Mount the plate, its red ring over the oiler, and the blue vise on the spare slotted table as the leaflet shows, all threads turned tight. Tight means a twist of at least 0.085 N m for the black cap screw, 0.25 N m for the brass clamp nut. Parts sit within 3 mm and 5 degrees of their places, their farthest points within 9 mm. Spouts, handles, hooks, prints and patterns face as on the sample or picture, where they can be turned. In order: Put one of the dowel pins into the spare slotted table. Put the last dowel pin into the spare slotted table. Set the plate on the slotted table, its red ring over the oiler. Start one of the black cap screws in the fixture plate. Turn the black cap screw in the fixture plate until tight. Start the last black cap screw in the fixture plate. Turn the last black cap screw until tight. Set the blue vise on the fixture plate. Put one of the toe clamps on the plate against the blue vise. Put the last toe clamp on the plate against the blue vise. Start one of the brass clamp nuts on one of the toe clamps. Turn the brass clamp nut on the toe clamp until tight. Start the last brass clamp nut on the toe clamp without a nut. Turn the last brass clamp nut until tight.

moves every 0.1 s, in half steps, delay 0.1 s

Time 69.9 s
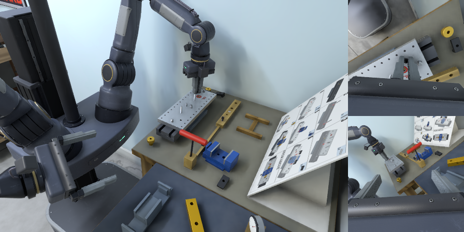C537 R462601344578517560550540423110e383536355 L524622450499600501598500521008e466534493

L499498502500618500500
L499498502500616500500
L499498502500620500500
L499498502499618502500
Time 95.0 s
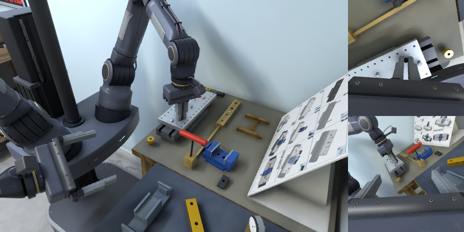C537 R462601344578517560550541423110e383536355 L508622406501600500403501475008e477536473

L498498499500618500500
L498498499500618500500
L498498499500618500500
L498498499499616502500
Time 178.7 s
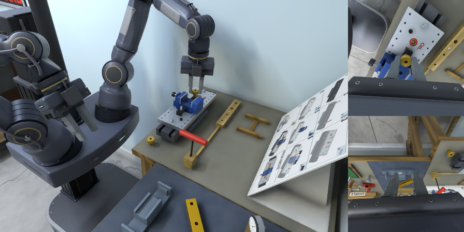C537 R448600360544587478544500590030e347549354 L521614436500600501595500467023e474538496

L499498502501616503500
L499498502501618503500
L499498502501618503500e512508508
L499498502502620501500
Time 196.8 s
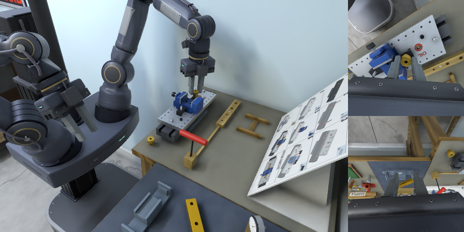C537 R448600360544587478544500590030e346550354 L521614436499600500590501544023e473537494

hold
hold
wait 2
L500498500500528500500
L500498500501560498500
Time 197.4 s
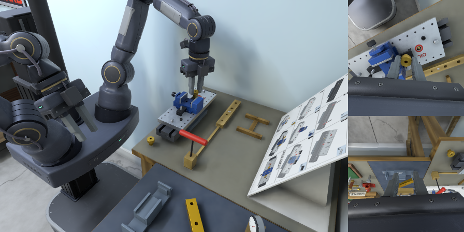C537 R448600360544587478544500590030e346550354 L521614436499600500592501539023e473537494

L500498500499592497500
L500498500498608499500e506504508
L500498500498618499500
L500498500498620499500
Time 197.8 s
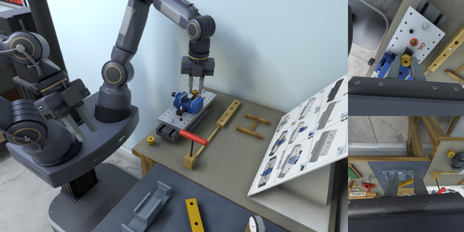C537 R448600360544587478544500590030e346550354 L521614436499600500598501480023e473537495

L500498500498620499500
L500498500498616499500
L500498500498618499500
L500498500498618499500e508506509
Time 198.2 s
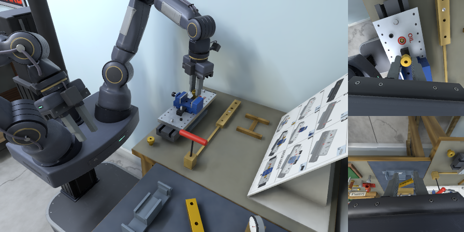C537 R448600360544587478544500590030e346550354 L521614436499600500541501409023e475538496

L500498500498620499500
L500498500498616499500
L500498500498618499500
L500498500498618499500
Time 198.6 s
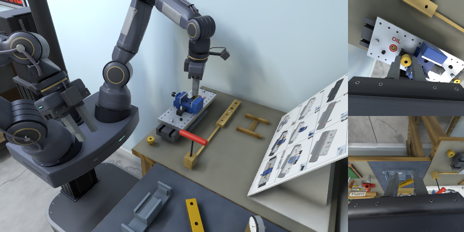C537 R448600360544587478544500590030e346550354 L521614436500600501460500408023e476539497

L500498500498620499500e509508511
L500498500498620499500
L500498500497616501500
L500498500497616501500
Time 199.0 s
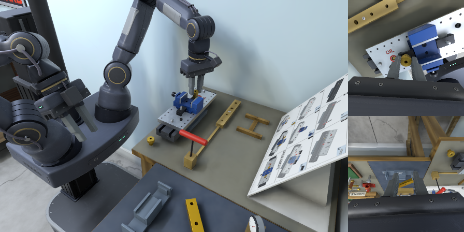C537 R448600360544587478544500590030e346550354 L521614436500600501405500469023e478541499

L500498500497618501500e514510513
L500498500497614501510
L500498500497598501507
L500498500500574500500
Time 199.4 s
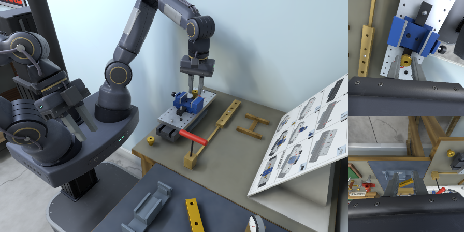C537 R448600360544587478544500590030e346549354 L521614436500600500411500545026e480543501

L500498500500520500500
L497500501500460500500
L497498501499414502500
L497498501499392502500e490492492
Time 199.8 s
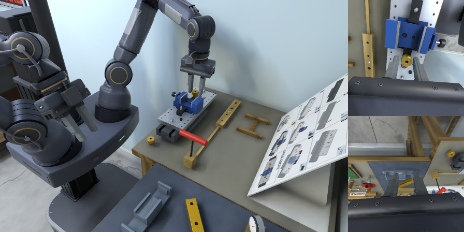C537 R448600360544587478544500590030e346549354 L522614436500600500405500530030e480542500

L498498499500386500500
L497500501500380500500
L497500501500384500500
L499500502500382500500
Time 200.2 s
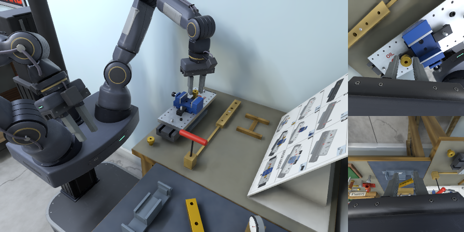C537 R448600360544587478544500590030e346549354 L521614436500600500413500451030e477540498

L500498500500382500500
L500498500500382500500
L497498501500382500500e497500497
L497498501500382500500
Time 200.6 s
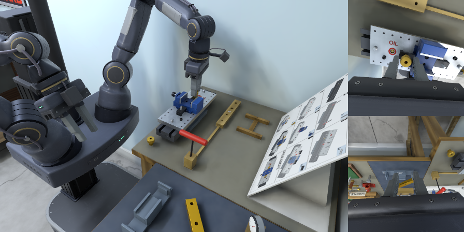C537 R448600360544587478544500590030e346549354 L522614436500600500468500405030e476539497

L499500502499382502500
L498498499500382500500
L497498501500382500500
L497498501500384500500
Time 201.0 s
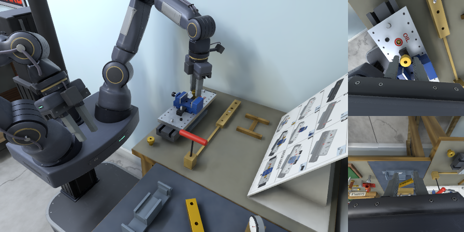C537 R448600360544587478544500590030e346550354 L521614436500600500559500419030e474538496

L499500502500384500500
L500500500500384500500
L498498499500380500500
L497498501500386500470
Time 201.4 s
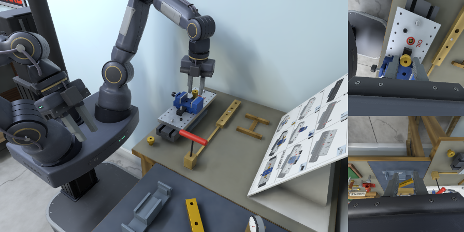C537 R448600360544587478544500590030e346550354 L521614436500600500599500488030e473537494

L499498502500398500500
L499500502500420500500
L500500500500454500500
hold
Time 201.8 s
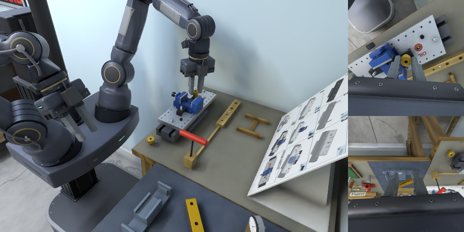C537 R448600360544587478544500590030e346550354 L521614436500600500590500544023e473537494

hold
L500500500500500500500
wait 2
L500500500500518500500
L500500500500540500500e506504506
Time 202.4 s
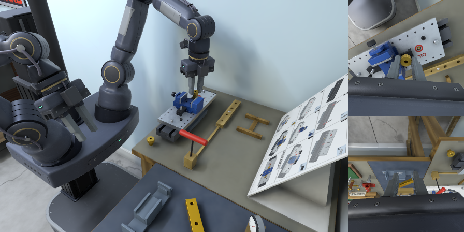C537 R448600360544587478544500590030e346550354 L521614436500600500589500545023e473537494

L500500500500574500500
L500500500498602499500
L500500500498618499500
L500500500498618499500
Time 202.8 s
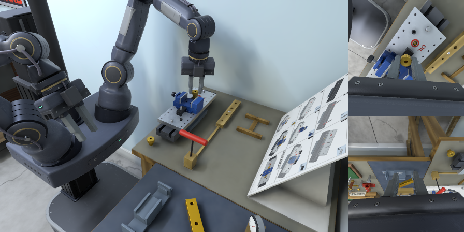C537 R448600360544587478544500590030e346550354 L521614436500600500598500480023e474538495

L500500500498618499500
L500500500498620499500
L500500500498618499500e508506509
L500500500498618499500
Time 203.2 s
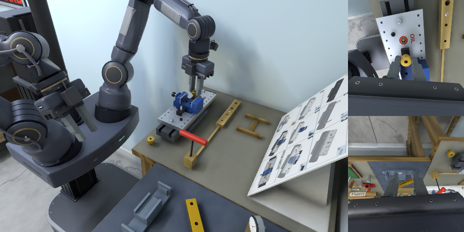C537 R448600360544587478544500590030e346550354 L521614436499600500550500414023e475538496

L500500500498618499500
L500500500498618499500
L500500500498618499500
L500500500498618499500
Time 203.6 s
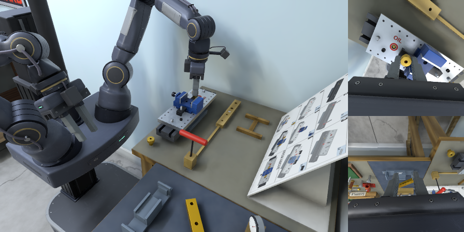C537 R448600360544587478544500590030e346550354 L521614436500600500469500405023e476539497

L500500500498616499500e511508512
L500500500498616499500
L500500500497618501500
L500500500497618501500
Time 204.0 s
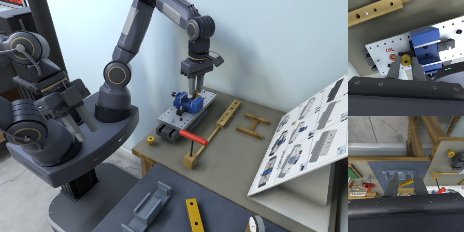C537 R448600360544587478544500590030e346550354 L521614436500600500408500460023e478541499

L500500500497616501500
L500500500497620501500e514512513
L500500500500618500500
L500500500500612500500
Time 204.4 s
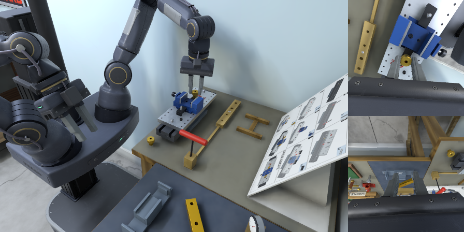C537 R448600360544587478544500590030e346550354 L521614436500600500409500541023e480543501

L500500500500588500500e517514512
L500500500500558500500
L500500500500530500500
hold
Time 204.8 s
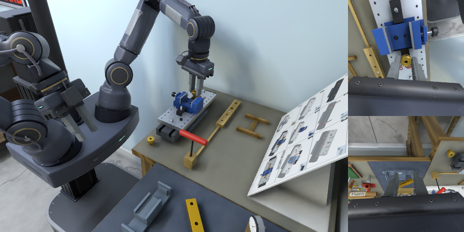C537 R448600360544587478544500590030e346550354 L521614436500600500437500578023e482544503

hold
hold
L500500500500500500510
L500500500500502500490
L500500500500502500490
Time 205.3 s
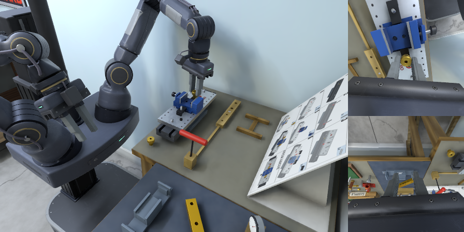C537 R448600360544587478544500590030e346550354 L521614436500600500438500579025e483545503

L500500500500502500490
L497498501500500500467
hold
hold
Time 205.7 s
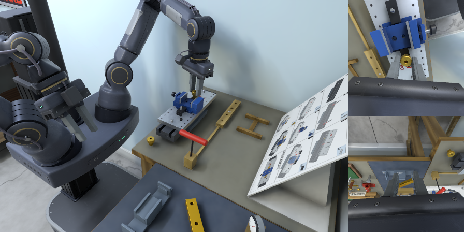C537 R448600360544587478544500590030e346550354 L521615436500600500439500579023e483545503

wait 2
L497498501500502500510
L497498501500502500507
L497498501500490500500
L497498501500470500500
L498498499500434500500
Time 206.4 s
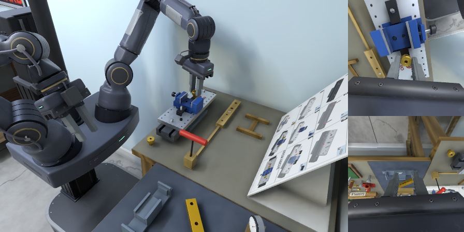C537 R448600360544587478544500590030e346550354 L521614436500600500436500576030e482544502

L500500500500404500500
L499500502500388500500
L499498502500384500500
L497498501500384500500e490492492
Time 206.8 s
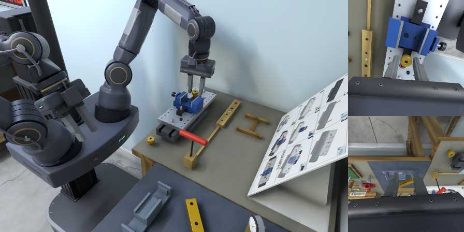C537 R448600360544587478544500590030e346550354 L521615436500600500402500519030e479541499

L497498501500386500500
L499500502500386500500
L500500500500386500500
L498498499500384500500
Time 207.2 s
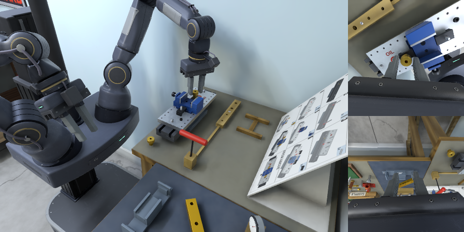C537 R448600360544587478544500590030e346550354 L521615436500600500419500442030e477540498

L497498501500386500500
L497498501500384500500
L499500502500390500470
L500500500500416500500
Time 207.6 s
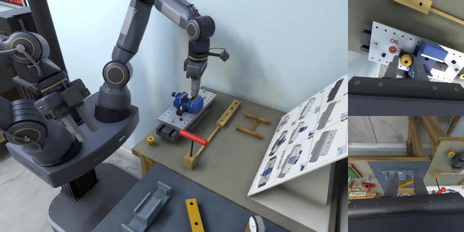C537 R448600360544587478544500590030e346550354 L521614436500600500487500401030e475538496

L500498500500448500500
L497498501500476500500
hold
hold
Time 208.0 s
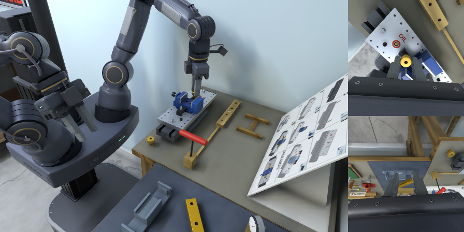C537 R448600360544587478544500590030e346550354 L522615436500600500520500402023e475538496

L497498501500500500500
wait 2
L497498501500524500500e506504506
L497498501500550500500
L497498501500582500500
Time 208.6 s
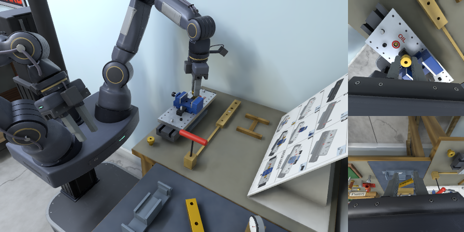C537 R448600360544587478544500590030e346549354 L522615436500600500505500400023e475539497

L497498501500604500500
L497498501500616500500
L497500501500614500500
L499500502500590500500
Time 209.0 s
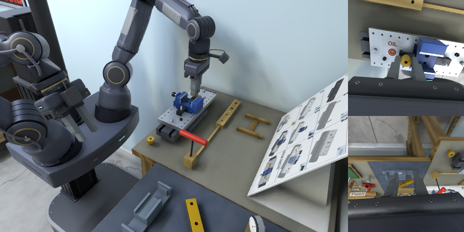C537 R448600360544587478544500590030e346549354 L521615436500600500435500424023e476539497

L499500502500560500500
L499498502500482500500
hold
hold
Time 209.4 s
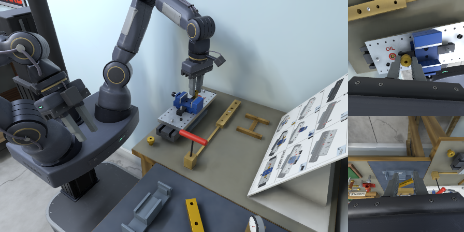C537 R448600360544587478544500590030e346549354 L521615436500600500430500429023e476539497

hold
hold
L500498500500512500500
L500498500500528500500
L500498500500536500500
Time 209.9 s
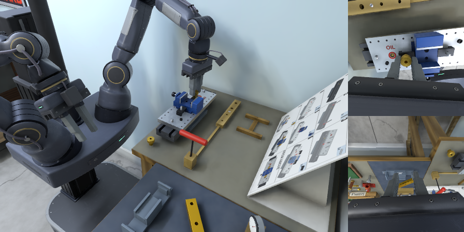C537 R448600360544587478544500590030e346549354 L521615436500600501428500431023e477539497

L499498502500536500500
L499498502498524499500
hold
L497498501500506500500
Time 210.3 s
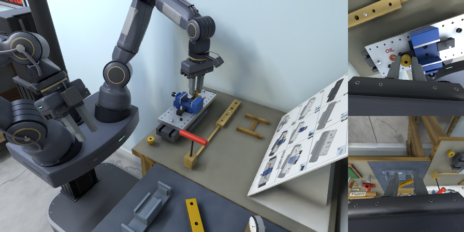C537 R448600360544587478544500590030e346549354 L521615436500600500417500444023e476539498

hold
hold
L499498502500504500510
L499498502500504500507
hold
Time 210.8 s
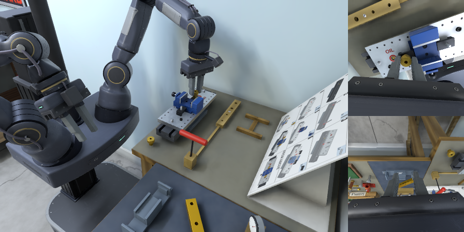C537 R448600360544587478544500590030e346549354 L521615436500600500416500445023e476539498

hold
hold
L498500499500500500500
hold
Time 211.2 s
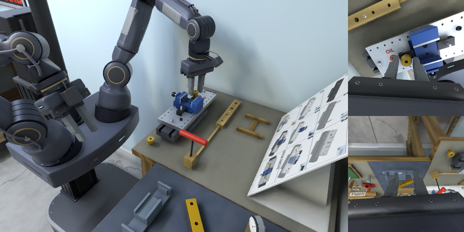C537 R448600360544587478544500590030e346549354 L521614436500600500416500446030e476540498

hold
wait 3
L497490501
L496480499500498500500
L489466490500490500500
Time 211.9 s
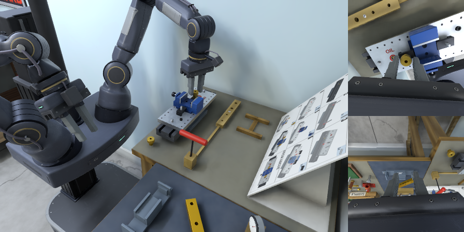C537 R448600360544587478544500590030e346549354 L521613436500600500416500446030e476539497

L475462475500478500503
L457468454500458500500
L440480433500442500505
L433494424500432500500
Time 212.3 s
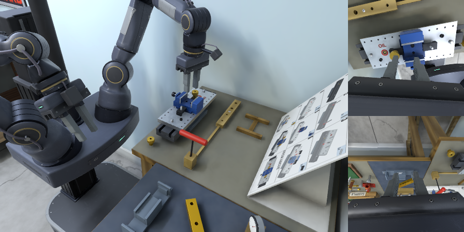C537 R448600360544587478544500590030e346549354 L513607427500600500433500425035e476539495

L430504421500428500500e535508465
L428514420500426500500
L430520421498428499503
L430528421498430499500
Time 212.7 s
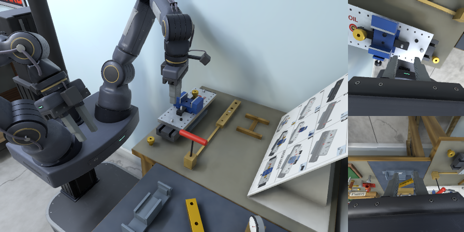C537 R448600360544587478544500590030e346550354 L501608412500600501472501404038e482540489

L434536427498432499500
L438546433500436500500
L445556439500442500500
L459558454497458501500
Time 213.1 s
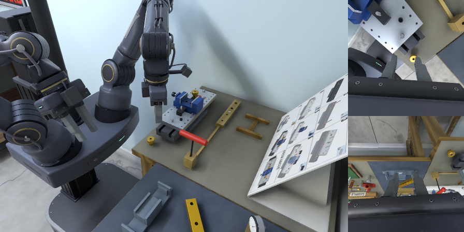C537 R448600360544587478544500590030e346549354 L486618396500600501523501403038e488542471

L474554472497472501500e517514462
L487542487498486499500
L493528496
L497512501
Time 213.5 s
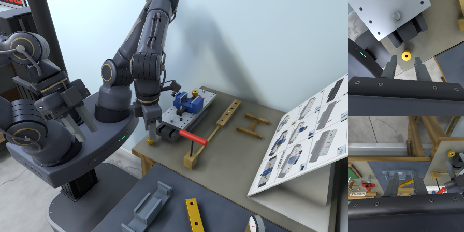C537 R448600360544587478544500590030e346550354 L483628391500600501535500406038e490544465

hold
hold
hold
L500508500499498502500
L500520500
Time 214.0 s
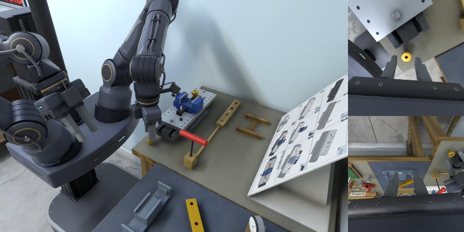C537 R448600360544587478544500590030e346550354 L483628392500600500535500406038e491544465

L499526502
L499522502
L499512502
hold
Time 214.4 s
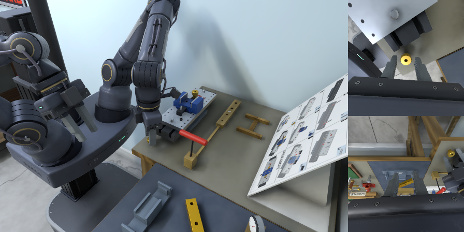C537 R448600360544587478544500590030e346550354 L483633391499600500536500407038e492545463

hold
L499498502498500499462
hold
hold
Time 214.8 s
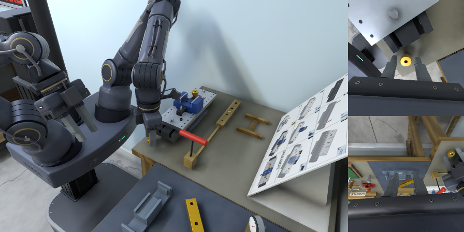C537 R448600360544587478544500590030e346550354 L483633392500600500536500407038e492545464

hold
hold
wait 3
L499490502
L499478502500498500500
